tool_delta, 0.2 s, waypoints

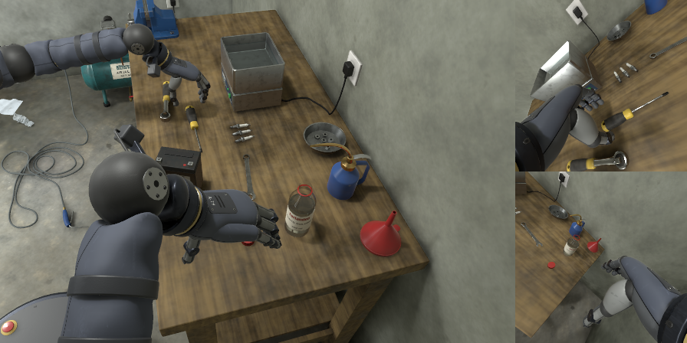R -23 493 289, 0 100 0, 90 0 44, 96, tips 15 -12 123, 21 106 124, 4 106 125, -13 107 122, -28 104 102. L -165 715 876, -1 100 -1, -95 -1 -31, 60, tips 15 -10 124, 21 -84 126, 4 -85 125, -12 -85 122, -27 -87 109. Camera 791, 3 76 65, 100 -4 0

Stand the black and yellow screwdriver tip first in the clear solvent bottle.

R500500500 L501500504500500500501t500501500i500500500m500500500r500500500l499500501
